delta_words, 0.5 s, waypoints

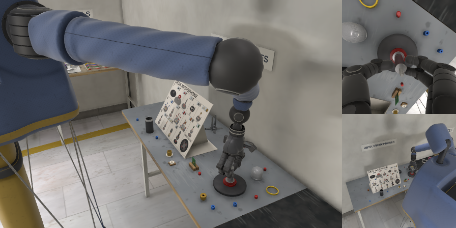R 231 725 890, -6 100 -6, -67 -9 -74, 25, tips 0 -24 158, 15 23 160, -15 23 160. Base. Camera 797, -1 45 89, 100 3 0

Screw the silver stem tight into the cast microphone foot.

R left 1 ccw 58 close 1t500499500i500500500m500499500 B500500500
